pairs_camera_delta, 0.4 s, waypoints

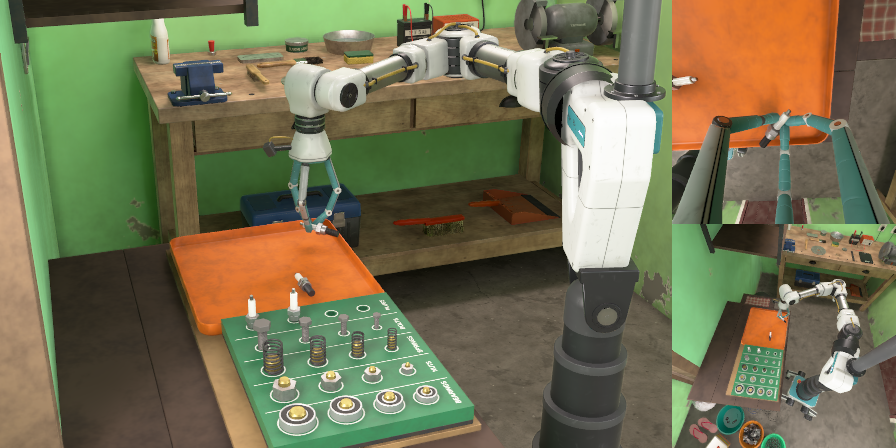R -51 1 1848, 0 91 41, 27 -39 88, 6, tips 0 -14 198, 5 6 196, -6 5 197. Base. Camera 825, -1 -91 -41

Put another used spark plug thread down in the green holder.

position x=+4 y=-3 z=-33 rotation rx=-10.8 ry=-13.0 rz=-2.1 grip=-6 thumb thumb_x=+0 thumb_y=+15 thumb_z=-5 index index_x=-5 index_y=-11 index_z=-3 middle middle_x=+8 middle_y=-12 middle_z=-5 | base forward=+0 left=+0 turn_left=+0.0
